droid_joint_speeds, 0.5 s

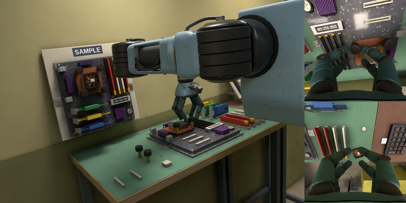R joints 100 82 -96 123 -87 92 -49, 385 -326 126, 0 0 -100, 0 -100 0, 16, tips 19 -16 131, 19 16 131, -19 16 131, -19 -17 131. L joints 89 13 -95 87 -91 85 155, 457 -15 73, 0 0 -100, 16 99 0, 29, tips 19 23 131, 19 -23 131, -19 -23 131, -19 23 131. Torso joints 687. Base. Camera -227 592 350, 82 -54 -22, -57 -82 -11

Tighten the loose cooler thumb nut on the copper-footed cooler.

[0.00, 0.00, 0.00, 0.00, 0.00, 0.00, 0.00, 0.86, 0.000, 0.000, 0.000, 0.000, 0.000, 0.000, 0.000, 0.000, 0.000, 0.000, 0.000, 0.000, 0.00, 0.00, 0.00, 0.00, 0.00, 0.00, 0.06, 0.74, 0.000, 0.000, 0.000, 0.000, 0.000, 0.000, 0.000, 0.000, 0.000, 0.000, 0.000, 0.000, 0.000, 0.000, 0.000, 0.000]
